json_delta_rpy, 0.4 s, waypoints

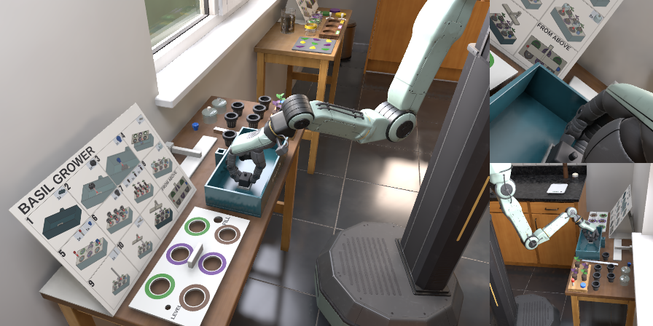R 587 166 38, 4 0 -100, 96 -26 4, 25, tips 20 33 148, 31 77 150, 8 77 149, -13 51 67. Base. Camera 539 1018 730, 5 -80 -60, -100 -5 -1

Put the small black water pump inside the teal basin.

{"arm": {"position": {"x": 0.1, "y": 0.1, "z": -4.8}, "rotation": {"roll": 0.0, "pitch": -0.1, "yaw": 0.0}, "grip": 0.26, "thumb": {"thumb_x": -0.1, "thumb_y": -2.6, "thumb_z": 0.4}, "index": {"index_x": 0.0, "index_y": 2.5, "index_z": 0.2}, "middle": {"middle_x": 0.1, "middle_y": 2.4, "middle_z": 0.3}, "ring": {"ring_x": 0.0, "ring_y": -0.8, "ring_z": 0.5}}}
